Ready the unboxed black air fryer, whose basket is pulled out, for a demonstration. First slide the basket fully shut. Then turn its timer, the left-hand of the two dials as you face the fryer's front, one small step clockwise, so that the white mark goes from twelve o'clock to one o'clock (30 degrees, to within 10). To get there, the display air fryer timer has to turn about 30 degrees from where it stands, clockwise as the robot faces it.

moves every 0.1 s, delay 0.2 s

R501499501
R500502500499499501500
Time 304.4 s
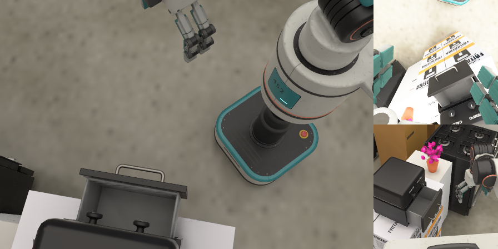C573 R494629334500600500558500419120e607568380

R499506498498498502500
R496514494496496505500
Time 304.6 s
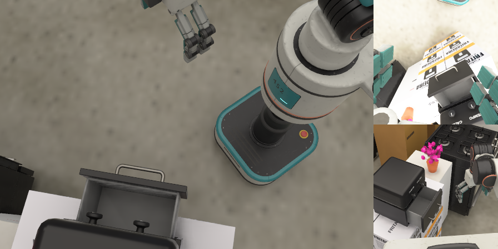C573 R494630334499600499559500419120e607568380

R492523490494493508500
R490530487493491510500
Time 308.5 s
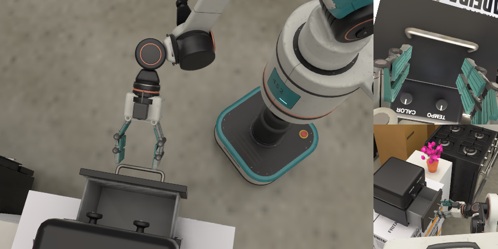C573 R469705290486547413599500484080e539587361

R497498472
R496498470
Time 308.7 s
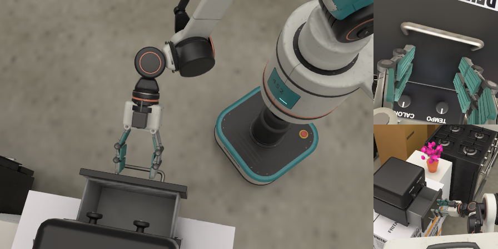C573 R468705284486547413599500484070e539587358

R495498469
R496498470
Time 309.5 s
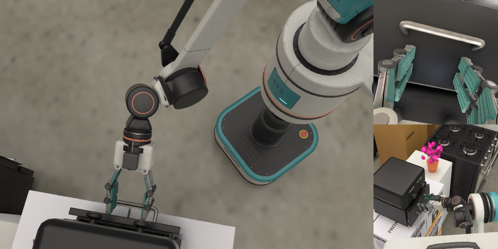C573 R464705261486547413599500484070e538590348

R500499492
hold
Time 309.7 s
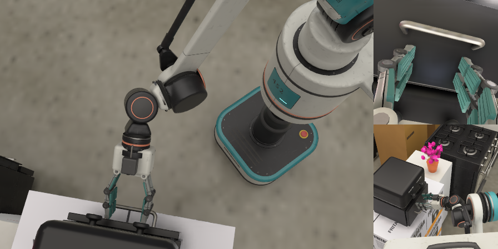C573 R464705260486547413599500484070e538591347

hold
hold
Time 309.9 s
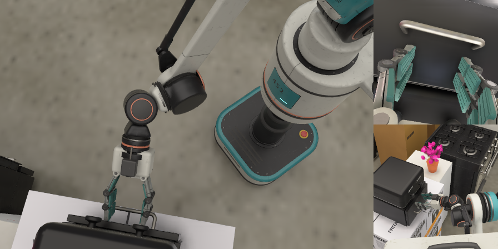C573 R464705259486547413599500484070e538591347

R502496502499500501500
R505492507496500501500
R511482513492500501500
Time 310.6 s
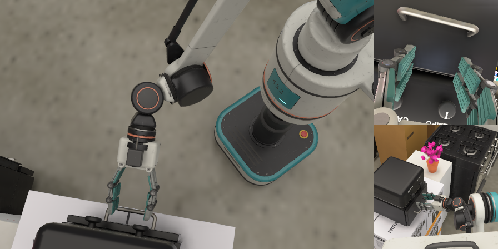C573 R469696264484535408599500483070e542587351

R516472496491499502500
R511480496493499501500
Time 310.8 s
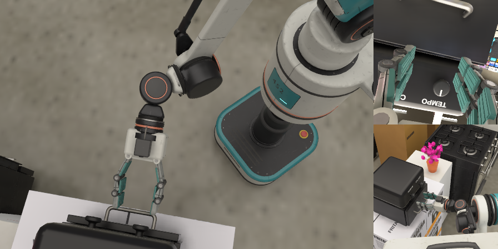C573 R474689265484527405599500483070e546584353

R506487498495500501500
R503493500
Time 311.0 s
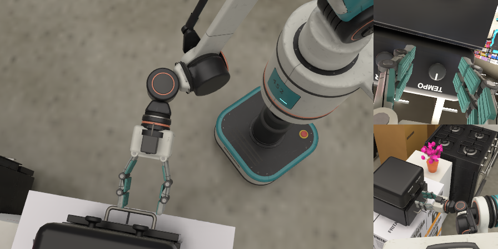C573 R477683264484520403599500484070e548583353

hold
R501498501499500500500
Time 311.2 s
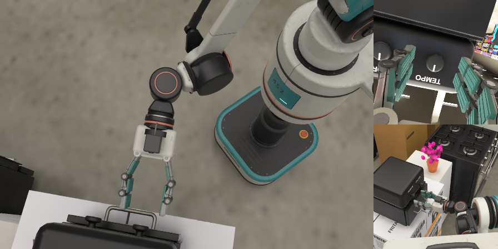C573 R478681263484518403599501484070e548582353

hold
R501499501500500500486
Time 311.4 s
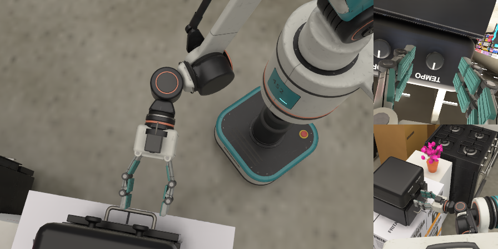C573 R478681263484518403599501484070e548583353

R500499498
R499498494499499500475
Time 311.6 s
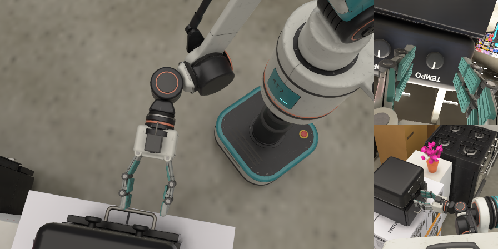C573 R478681263484518403599501484070e548583353

R498498488
R498498484
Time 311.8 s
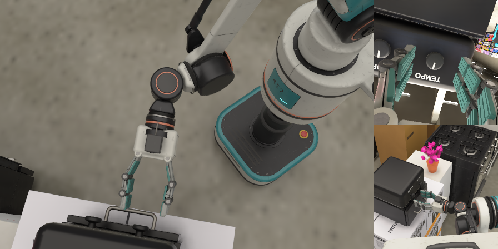C573 R478681262484518403599501484061e547583352

R498498484
R498498486
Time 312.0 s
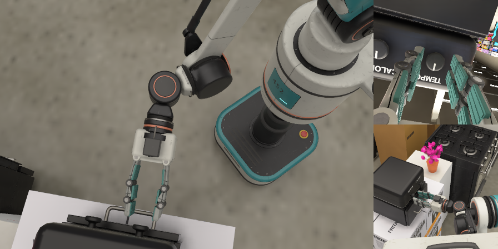C573 R477681259485517403599500484045e547584351

R499498490
R500498494
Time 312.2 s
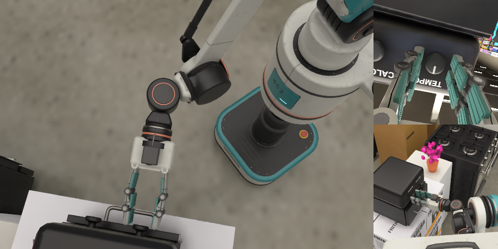C573 R476681255485517403599500484045e547584349

hold
hold
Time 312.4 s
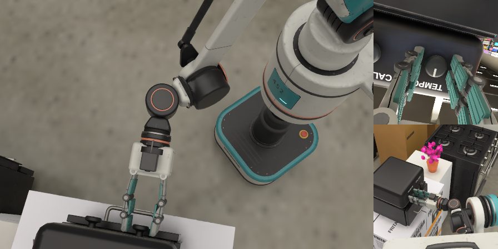C573 R476681253485517403599500484045e547584348

R500499502500499499481
hold
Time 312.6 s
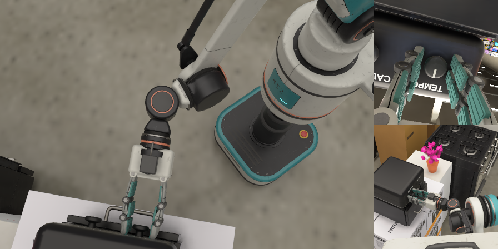C573 R476681252485517403599500484045e547584348

hold
R501498501
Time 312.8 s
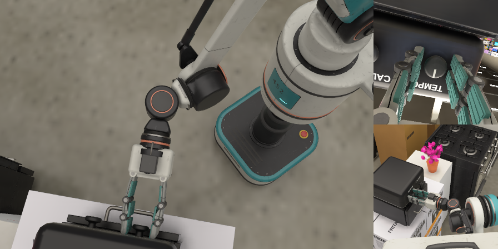C573 R476681253486517403599499485034e547585348

hold
R501498501499500498500
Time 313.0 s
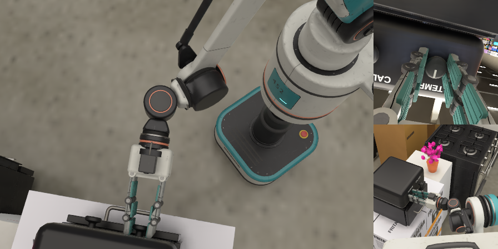C573 R476681253486517403599499485032e547585348

R501498501498500494493
R501498501498500488504
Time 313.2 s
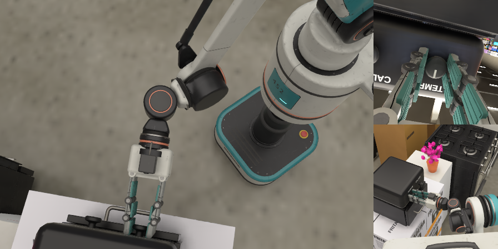C573 R476681253486517402599498485032e546585348

R501498501497500484500
R501498501497500482500
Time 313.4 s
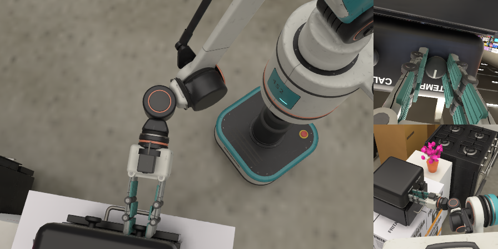C573 R476681253487517402598489485032e546585348

R501498501497500481500
R501498501497500482500
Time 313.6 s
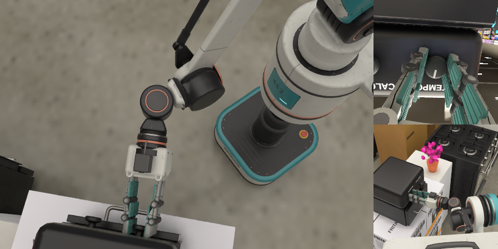C573 R476681253490517402595472486032e545585349

R501498501497500484500
R501498501497500488500
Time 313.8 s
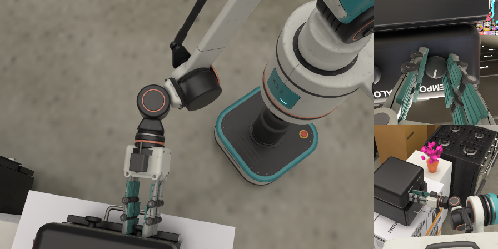C573 R476681253492516402591462487032e544586348

R501498501498500493500
R501498501499500497500
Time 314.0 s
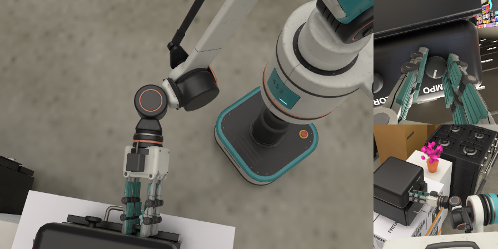C573 R476681253494515401587453487032e543587348

hold
hold
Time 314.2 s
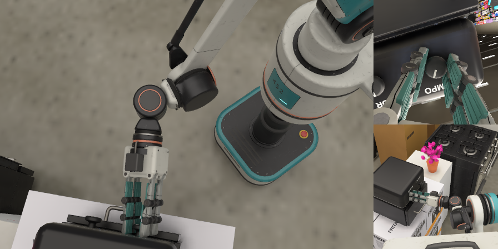C573 R476681253494515401586450487032e543587348

hold
R501498501500500500523
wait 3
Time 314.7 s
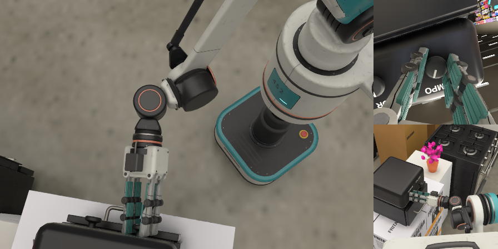C573 R476681253494515401586450487032e543587348

hold
hold
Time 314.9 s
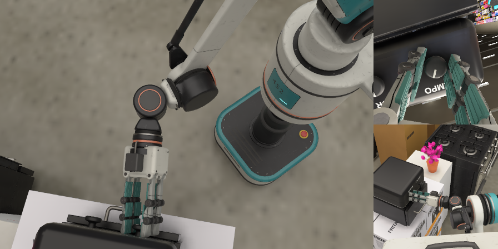C573 R476681253494515401586450487054e543587348

R501498502500500500515
R502498508
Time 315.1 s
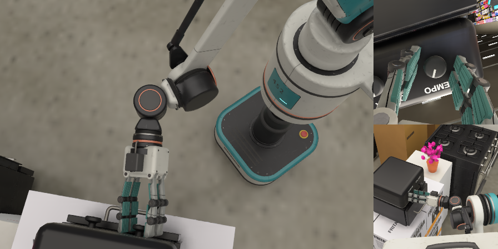C573 R476681253494515401586450487055e543587348

R503497517
R505493529
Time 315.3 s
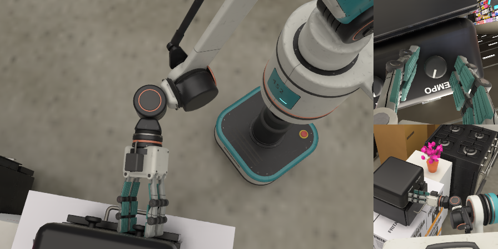C573 R476681253494515401586450487070e543587349

R507488538
R507484539
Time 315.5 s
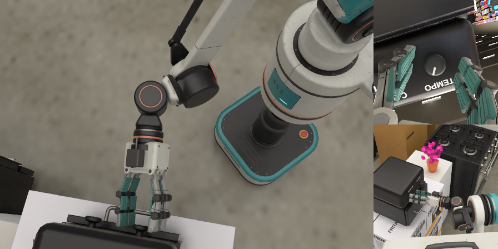C573 R476680258494515401586450487070e544585352

R506482533
R504485521
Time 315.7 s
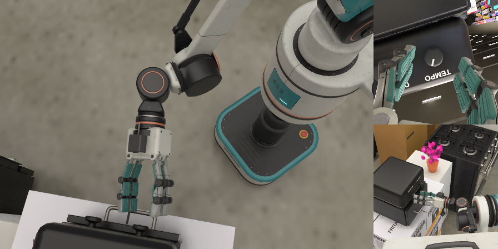C573 R478677269494515401586450487070e548582357

R502490512
R501494505
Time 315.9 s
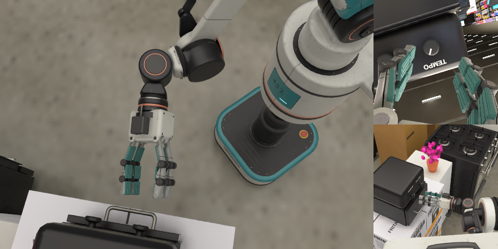C573 R479674273494515401586450487070e551580360

hold
hold
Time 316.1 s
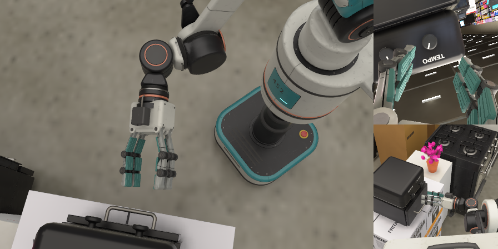C573 R479672275494515401586450487070e552579361

hold
hold
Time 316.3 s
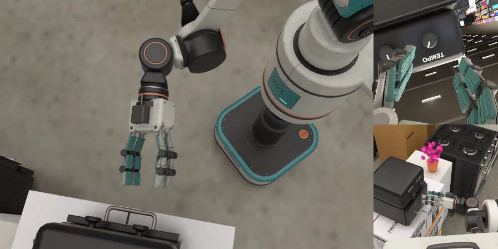C573 R479672275494515401586450487070e552579361

hold
R501499501
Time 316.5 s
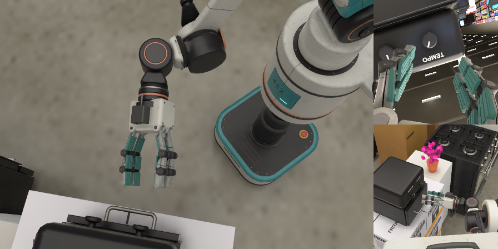C573 R479672275494515401586450487070e552579361

hold
hold
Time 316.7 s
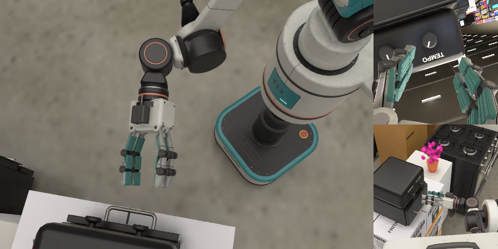C573 R479672275494515401586450487070e552579361

hold
hold
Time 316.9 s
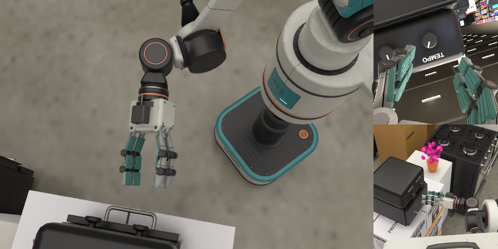C573 R479672275494515401586450487070e552579361

done
